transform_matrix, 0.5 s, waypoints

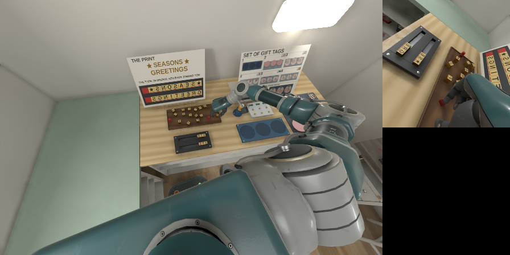R 432 -303 864, -1 0 -100, 25 97 -1, 17, tips 15 24 124, 15 69 126, 6 43 74, -10 40 66, -21 39 59. Base. Head -20 64. Camera 111 -27 1521, 41 -15 -90, -34 -94 0
matrix: -0.967 0.254 -0.014 0.432 0.255 0.967 -0.002 -0.303 0.013 -0.006 -1.000 0.864; gripper: 0.017; thumb: 0.015 0.024 0.124; index: 0.015 0.069 0.126; middle: 0.006 0.043 0.074; ring: -0.010 0.040 0.066; little: -0.021 0.039 0.059
base: 0.000 0.000 0.000
head: -0.350 1.118

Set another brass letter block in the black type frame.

matrix: -0.856 0.516 -0.009 0.452 0.516 0.856 0.000 -0.328 0.008 -0.005 -1.000 0.851; thumb: 0.015 0.025 0.124
